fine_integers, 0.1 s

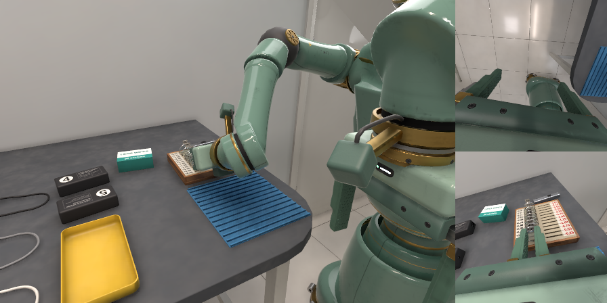R 607 -149 71, 12 -90 -42, -99 -13 0, 13. L 532 282 136, 0 0 -100, 0 -100 0, 110. Camera 752 435 358, -30 -86 -42, -94 33 -1
60720,-14856,7113,16382,-14323,10468,1340,53166,28156,13649,-31415,3,28,11000

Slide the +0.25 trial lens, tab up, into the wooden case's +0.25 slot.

60737,-14872,7073,16268,-14223,10607,1056,53171,28159,13631,-31412,-4,19,11000
